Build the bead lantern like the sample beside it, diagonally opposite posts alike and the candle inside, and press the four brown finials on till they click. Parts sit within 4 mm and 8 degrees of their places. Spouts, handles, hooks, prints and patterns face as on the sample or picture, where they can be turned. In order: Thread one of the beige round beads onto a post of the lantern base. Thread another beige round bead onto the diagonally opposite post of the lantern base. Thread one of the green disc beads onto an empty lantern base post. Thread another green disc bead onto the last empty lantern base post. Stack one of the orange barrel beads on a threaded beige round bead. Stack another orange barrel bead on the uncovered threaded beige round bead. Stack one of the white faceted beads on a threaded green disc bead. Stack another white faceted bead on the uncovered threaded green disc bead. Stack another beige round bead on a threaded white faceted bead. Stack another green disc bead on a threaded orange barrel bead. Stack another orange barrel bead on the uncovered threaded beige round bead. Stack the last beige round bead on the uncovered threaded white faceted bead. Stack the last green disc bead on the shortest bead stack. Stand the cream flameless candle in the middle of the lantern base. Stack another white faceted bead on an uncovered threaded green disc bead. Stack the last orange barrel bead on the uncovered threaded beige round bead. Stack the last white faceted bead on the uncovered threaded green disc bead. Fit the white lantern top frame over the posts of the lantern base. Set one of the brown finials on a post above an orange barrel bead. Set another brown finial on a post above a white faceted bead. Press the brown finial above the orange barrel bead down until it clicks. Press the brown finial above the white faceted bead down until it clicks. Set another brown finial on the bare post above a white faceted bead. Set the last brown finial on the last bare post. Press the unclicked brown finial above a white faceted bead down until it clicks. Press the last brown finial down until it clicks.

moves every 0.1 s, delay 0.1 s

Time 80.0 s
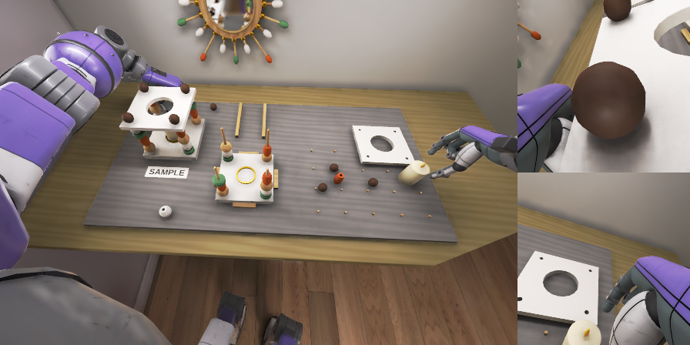C559 R601596316480598507535500594035t515512624i515581625m507544574r490540565e620533218 L436612377507598480406500466012t515473624i516435625m507457571r490460563e421549312 E520559

L497458508t501493499i500507499m500500497r500500497e494478504
L498450510t501495499i500505499m500500497r500500497
L501449507m500500497r500499498
L507452503m500499498
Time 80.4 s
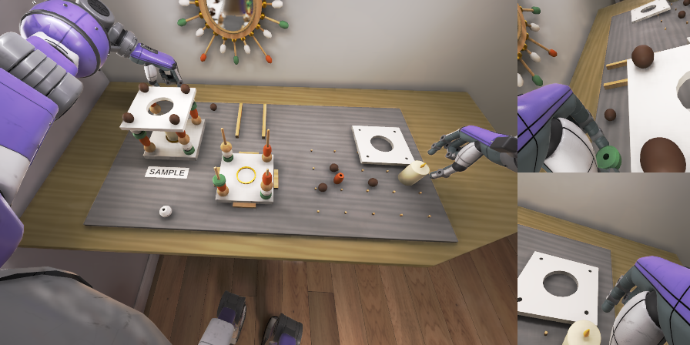C559 R601596316480598507535500594035t515512624i515581625m507544574r490540565e620533218 L435594381507598481406500466013t515474624i515435626m507457567r490460559e419540314 E520559

L514457497r500498499
L522464490
L532473481t500493499i501507498
L539481476t500492499i501508498m500500499e477502484
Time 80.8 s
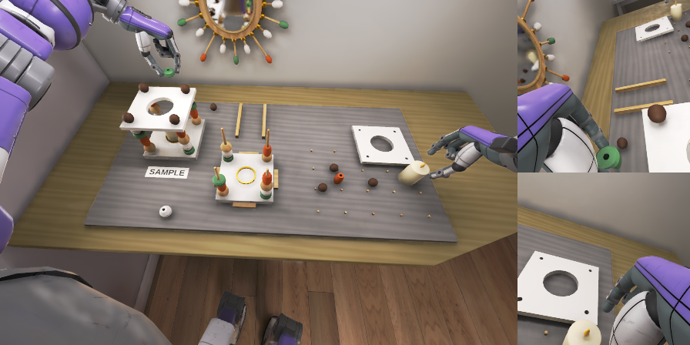C559 R601596316480598507534500594035t515512624i515581625m507544574r490540565e620533218 L442577378507598481406500466014t515474624i515435625m507456565r490458558e410538309 E520559

L544488471t501490498i502510498m500500498r500500499e480502485
L545495469t501489497i502511497e485503488
L545500469t501487497i502512497m500499499
L546503468t501486497i502514496m500499499r499499499
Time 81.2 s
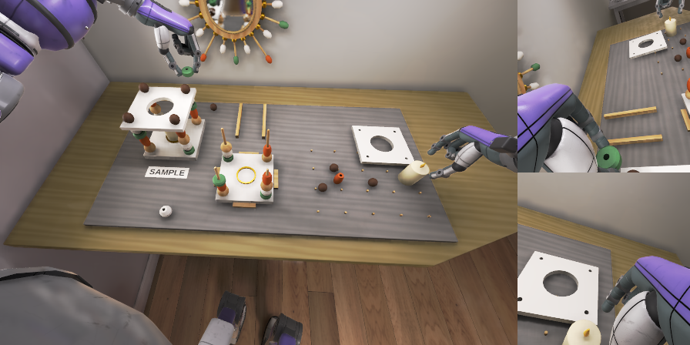C559 R601596316480598507535500594035t515512624i515581625m507544574r490540565e620533218 L460573366506598481406499466013t515473624i516435626m507456564r490458557e404539304 E520559

L546505468
L545505468
L544505469t502487496
L544505469e507505505
